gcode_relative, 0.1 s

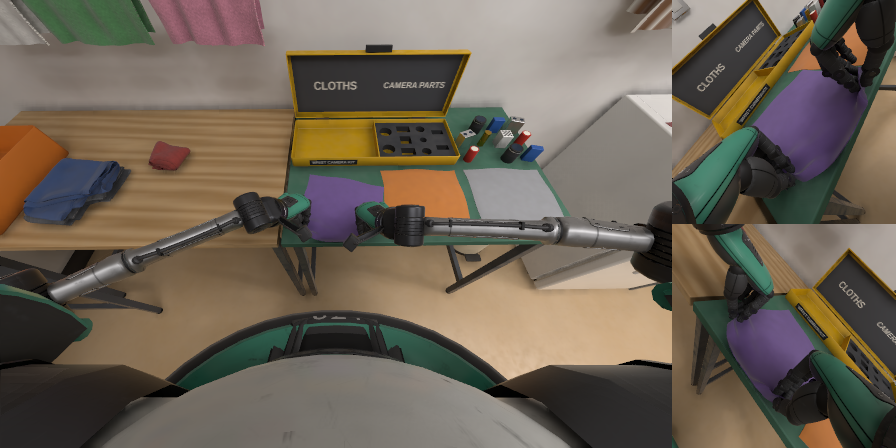R 370 -74 33, -1 0 -100, 93 38 -1, 0, tips 15 37 125, 21 51 126, 4 52 125, -13 47 122, -27 49 110. L 409 94 16, 3 -1 -100, -88 48 -3, 0, tips 14 -36 126, 22 -49 125, 2 -47 126, -13 -47 121, -27 -49 109. Base. Head 0 57. Camera 88 0 567, 50 0 -87, 0 -100 0

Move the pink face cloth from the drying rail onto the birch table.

T2 G91 G1 X1.2 Y-0.8 Z0.0
